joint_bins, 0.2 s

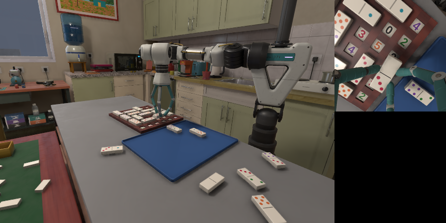R joints 66 96 -61 114 -88 89 116, 374 -447 62, 0 0 -100, 12 99 0, 29, tips 0 -28 200, 13 10 198, -16 9 198. Torso joints 278. Base. Camera 1035 11 330, -80 -52 -30, -55 84 2

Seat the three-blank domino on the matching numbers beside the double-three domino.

126 129 127 128 127 125 139 20 128 128 128 128 128 128 128 128 128 128 128 128 128
